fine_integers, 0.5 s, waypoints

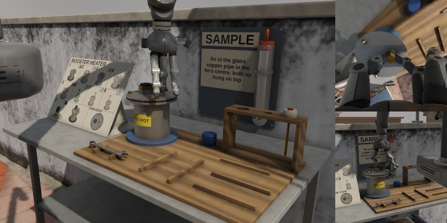R 648 182 211, 0 3 -100, -52 -85 -3, 18, tips 0 -23 176, 30 104 173, 0 19 178, -30 98 175. Base. Camera -30 -565 385, 67 70 -26, 72 -69 0
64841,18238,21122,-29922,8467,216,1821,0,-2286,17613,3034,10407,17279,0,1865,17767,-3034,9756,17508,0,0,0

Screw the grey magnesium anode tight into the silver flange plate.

64841,18238,21122,-22578,21507,355,345,0,-704,17013,3034,10932,16882,0,-203,16928,-3034,9544,17583,8,0,1
